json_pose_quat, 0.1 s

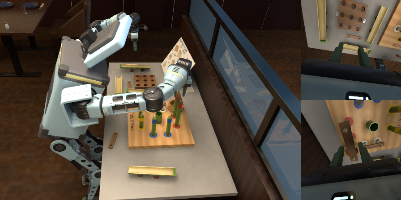R 601 -83 254, 0 0 -100, -99 13 0, 42. L 410 415 318, 6 -5 -100, -13 -99 5, 42. Base. Camera 134 -1195 1193, 19 74 -64, 98 -21 5
{"right": {"position": [0.601, -0.083, 0.254], "rotation": [0.002, -0.661, 0.750, 0.000], "gripper": 0.042}, "left": {"position": [0.410, 0.415, 0.318], "rotation": [0.025, 0.997, -0.063, 0.031], "gripper": 0.042}, "base": [0.000, 0.000, 0.000]}

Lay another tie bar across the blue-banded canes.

{"right": {"position": [0.585, -0.083, 0.273], "rotation": [0.002, -0.655, 0.756, 0.000], "gripper": 0.050}}
